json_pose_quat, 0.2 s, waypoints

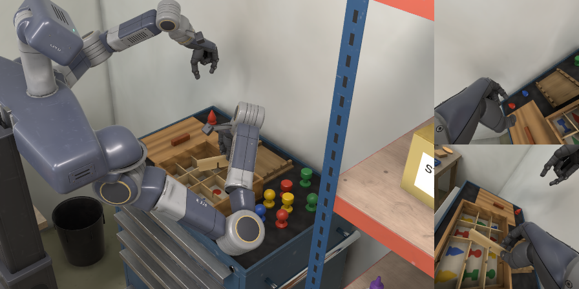R 491 -104 146, 2 2 -100, 39 92 3, 0, tips 15 39 124, 24 53 125, 6 53 125, -10 42 56, -22 41 51. L 579 106 297, 0 0 -100, -100 0 0, 24, tips 15 -20 124, 15 -74 125, 6 -43 74, -10 -40 66, -22 -39 60. Base. Camera -350 -1043 1090, 53 62 -58, 76 -65 0
{"right": {"position": [0.491, -0.104, 0.146], "rotation": [0.005, 0.199, 0.980, 0.014], "gripper": 0.000, "thumb": [0.015, 0.039, 0.124], "index": [0.024, 0.053, 0.125], "middle": [0.006, 0.053, 0.125], "ring": [-0.010, 0.042, 0.056], "little": [-0.022, 0.041, 0.051]}, "left": {"position": [0.579, 0.106, 0.297], "rotation": [0.000, 0.707, -0.707, -0.001], "gripper": 0.024, "thumb": [0.015, -0.020, 0.124], "index": [0.015, -0.074, 0.125], "middle": [0.006, -0.043, 0.074], "ring": [-0.010, -0.040, 0.066], "little": [-0.022, -0.039, 0.060]}, "base": [0.000, 0.000, 0.000]}

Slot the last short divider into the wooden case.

{"right": {"position": [0.470, -0.112, 0.138], "rotation": [0.003, 0.116, 0.993, 0.015], "thumb": [0.017, 0.052, 0.119], "index": [0.022, 0.046, 0.123], "middle": [0.006, 0.047, 0.122], "little": [-0.021, 0.041, 0.052]}, "left": {"rotation": [0.000, 0.707, -0.707, -0.002], "thumb": [0.015, -0.019, 0.125], "middle": [0.006, -0.044, 0.073], "little": [-0.021, -0.039, 0.060]}}
